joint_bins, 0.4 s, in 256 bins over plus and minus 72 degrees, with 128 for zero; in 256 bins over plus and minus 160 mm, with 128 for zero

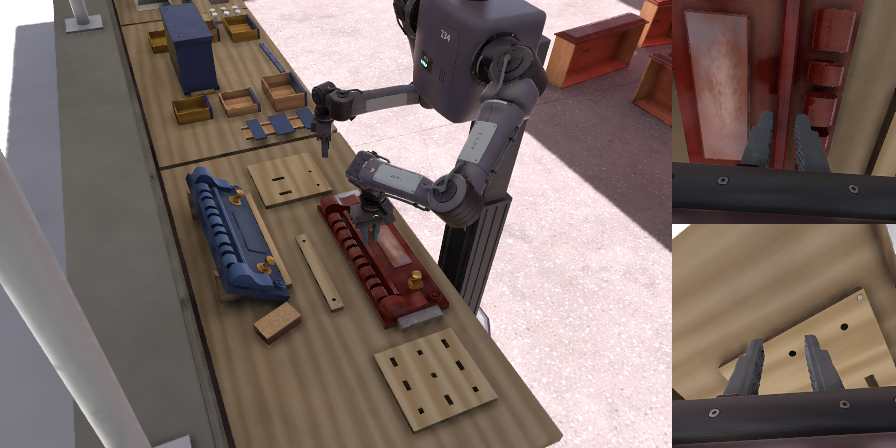R joints -21 1 8 113 64 -94 -44, 291 -340 104, 0 0 -100, 44 90 0, 37. L joints 50 31 -92 101 -72 -38 64, 321 78 82, 0 0 -100, 100 -1 0, 20. Torso joints 945. Base. Camera 827 1035 1137, -28 -68 -68, -93 38 1

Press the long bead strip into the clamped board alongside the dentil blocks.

128 128 128 128 128 128 128 85 129 128 129 130 126 128 130 46 128 128 128 128
